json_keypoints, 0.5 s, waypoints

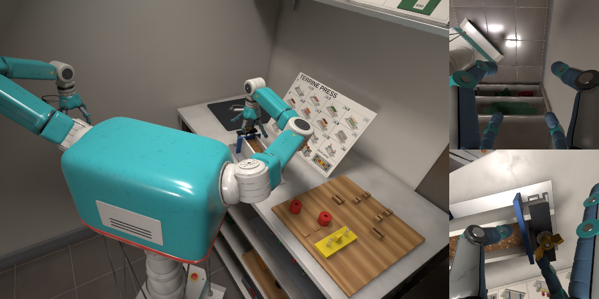R 548 -165 141, 0 0 -100, 95 -31 0, 46, tips 0 -28 123, 93 0 112, 0 31 123, -92 0 112. L 250 504 189, 0 0 -100, -7 100 0, 89, tips 0 51 123, 51 0 123, 0 -51 123, -51 0 123. Base. Camera -474 -339 831, 76 21 -62, 31 -95 6
{"right": {"points": [547.4, -165.4, 260.8, 516.5, -154.4, 140.7, 579.3, -175.2, 140.9], "thumb": [0.0, -28.4, 122.9], "index": [92.7, 0.0, 111.6], "middle": [0.0, 31.1, 123.5], "ring": [-91.8, 0.0, 112.4]}, "left": {"points": [250.8, 503.8, 309.1, 246.7, 558.7, 189.2, 254.3, 449.7, 188.9], "thumb": [0.0, 51.4, 123.0], "index": [50.8, 0.0, 123.3], "middle": [0.0, -51.3, 123.2], "ring": [-51.2, 0.0, 123.2]}, "base": [0.0, 0.0, 0.000]}

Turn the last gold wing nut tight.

{"right": {"points": [528.6, -132.5, 260.3, 498.0, -123.6, 140.5, 558.1, -140.1, 140.1], "thumb": [0.0, -28.4, 123.6], "index": [96.2, 0.0, 108.3], "middle": [0.0, 26.7, 122.7], "ring": [-95.1, 0.0, 109.2]}, "left": {"points": [250.4, 504.0, 309.0, 246.3, 559.1, 189.2, 254.0, 449.7, 188.9], "thumb": [0.0, 51.8, 122.9], "index": [51.8, 0.0, 123.2], "middle": [0.0, -51.7, 123.1], "ring": [-51.7, 0.0, 123.1]}, "base": [-0.1, 0.0, 0.000]}
